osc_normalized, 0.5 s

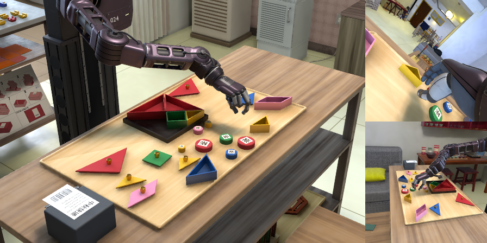R 660 -48 71, 29 3 -96, 95 9 29, 17, tips 12 25 104, 20 54 105, 5 54 105, -8 34 55, -18 33 50. Base. Camera 1380 -1233 838, -54 67 -51, 79 62 -1

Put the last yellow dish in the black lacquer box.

[0.246, 0.177, -0.076, 0.008, 0.027, -0.223, 0.58, 0.000, 0.000, 0.000, 0.000, 0.000, 0.000, 0.000, 0.000, 0.000, 0.000, 0.000, 0.000, 0.000, 0.000, 0.000, 0.000, 0.000, 0.000]
